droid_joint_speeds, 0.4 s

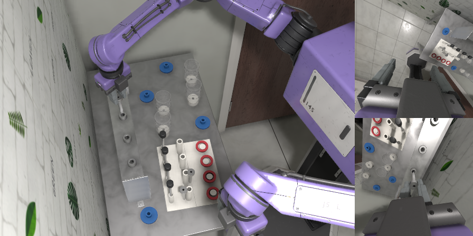R joints 123 50 47 77 -37 -96 -63, 575 -383 1047, 0 0 -100, 94 33 0, 22. L joints 147 26 46 93 -12 -97 72, 493 143 1184, 0 0 -100, 0 -100 0, 94. Torso joints 793. Base. Camera 719 317 2020, -24 -48 -85, -90 44 0

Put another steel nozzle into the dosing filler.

[-0.04, 0.04, -0.01, 0.06, -0.09, 0.13, -0.03, 0.80, 0.00, 0.00, 0.00, 0.00, 0.00, 0.00, 0.00, 0.00, 0.000, 0.000, 0.000, 0.000]
